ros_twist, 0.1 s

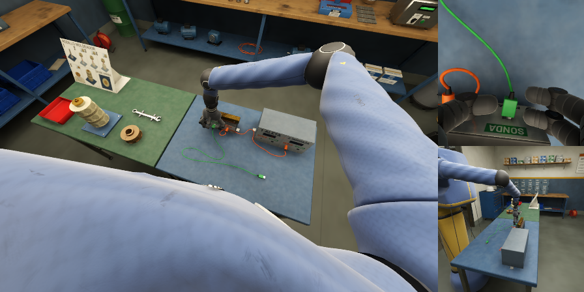R 581 312 60, -1 0 -100, -19 98 0, 32, tips 0 -28 158, 15 27 160, -15 27 160. Base. Camera 114 28 865, 40 20 -89, 45 -89 0

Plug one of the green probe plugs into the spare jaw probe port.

twist: {linear: {x: 0.000, y: 0.011, z: -0.054}, angular: {x: 0.00, y: 0.00, z: 0.00}}
gripper: {position: 0.032}
thumb: {thumb_x: 0.000, thumb_y: 0.000, thumb_z: 0.000}
index: {index_x: 0.000, index_y: 0.000, index_z: 0.000}
middle: {middle_x: 0.000, middle_y: 0.000, middle_z: 0.000}
cmd_vel: {linear: {x: 0.000, y: 0.000}, angular: {z: 0.00}}
